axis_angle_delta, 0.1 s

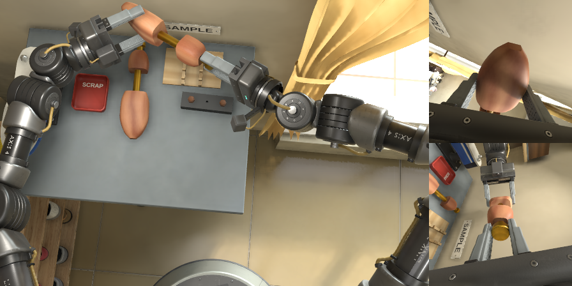R 643 -117 302, 71 67 -23, 15 18 97, 26. L 772 1 261, 26 -96 3, 23 9 97, 70. Base. Camera 255 -38 1286, 22 -6 -97, -20 -98 1

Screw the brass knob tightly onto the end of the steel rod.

right position: 0.0 0.0 0.0; rotation: 0.72 0.66 -0.22 11.4; gripper: 0.0
left position: -0.1 0.0 0.1; rotation: -0.83 0.56 0.03 0.6; gripper: 6.0
base: 0.0 0.0 0.0
